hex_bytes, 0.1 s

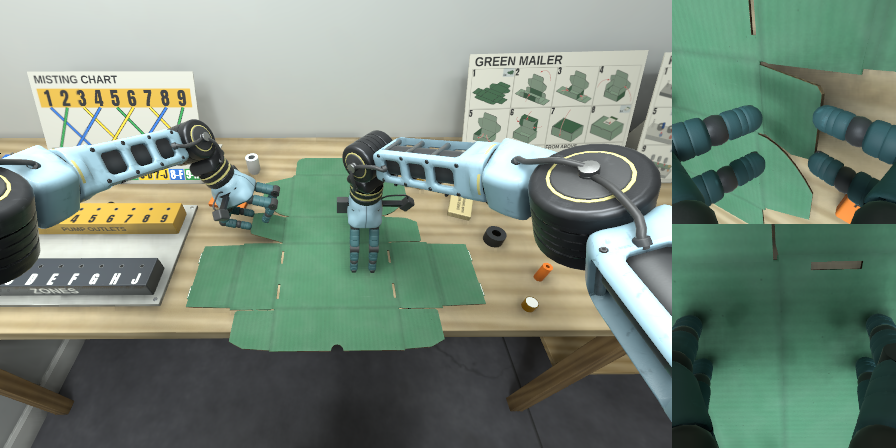R 56 546 438, 0 100 1, 0 1 -100, 112, tips 19 -66 132, 19 66 131, -19 66 131, -19 -66 131. L -156 524 475, 43 90 1, -90 43 -1, 29, tips 19 25 109, 19 -21 108, -19 -21 108, -19 25 109. Base. Head 0 48. Camera 561, 0 75 66, 100 0 0

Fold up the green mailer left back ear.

8008008008008008001788008008008008008008008008008008008008017657E1800800800CAD800800800800800800800800800800800800800800800800800
